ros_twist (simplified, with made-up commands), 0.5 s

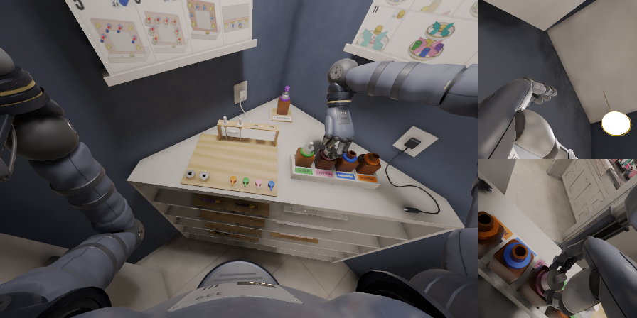R 471 -322 990, 1 -1 -100, -100 2 -1, 25, tips 14 26 124, 24 67 125, 6 66 125, -10 43 56, -22 42 51. L 344 219 1435, 33 -63 70, 20 -68 -71, 96, tips 15 12 123, 21 -106 124, 4 -106 125, -13 -107 122, -28 -104 102. Camera 126 -3 1392, 62 -3 -78, -4 -100 0

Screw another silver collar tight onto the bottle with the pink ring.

right_twist: {linear: {x: 0.001, y: 0.000, z: 0.000}, angular: {x: -0.01, y: 0.02, z: 0.84}}
right_gripper: {position: 0.035}
right_thumb: {thumb_x: -0.006, thumb_y: -0.046, thumb_z: 0.010}
right_index: {index_x: 0.002, index_y: 0.026, index_z: 0.004}
right_middle: {middle_x: -0.001, middle_y: 0.031, middle_z: 0.007}
right_ring: {ring_x: 0.000, ring_y: 0.000, ring_z: 0.000}
right_little: {little_x: 0.000, little_y: 0.000, little_z: 0.000}
left_twist: {linear: {x: 0.000, y: 0.000, z: 0.000}, angular: {x: 0.00, y: 0.00, z: 0.00}}
left_gripper: {position: 0.096}
left_thumb: {thumb_x: 0.000, thumb_y: 0.000, thumb_z: 0.000}
left_index: {index_x: 0.000, index_y: 0.000, index_z: 0.000}
left_middle: {middle_x: 0.000, middle_y: 0.000, middle_z: 0.000}
left_ring: {ring_x: 0.000, ring_y: 0.000, ring_z: 0.000}
left_little: {little_x: 0.000, little_y: 0.000, little_z: 0.000}
